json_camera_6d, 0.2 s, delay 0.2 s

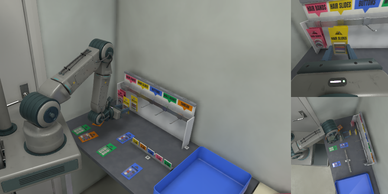R -128 64 1434, 58 -18 80, 79 35 -50, 44. Base. Camera 906, 8 -86 -50
{"arm": {"position": [-0.128, 0.064, 1.434], "rotation": [0.189, -0.920, -0.344, 0.795, 0.348, -0.497], "gripper": 0.044}, "base": [0.000, 0.000, 0.000]}

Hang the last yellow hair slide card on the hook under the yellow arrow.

{"arm": {"position": [-0.120, 0.063, 1.443], "rotation": [0.194, -0.916, -0.350, 0.794, 0.356, -0.493], "gripper": 0.043}, "base": [0.000, 0.000, 0.000]}
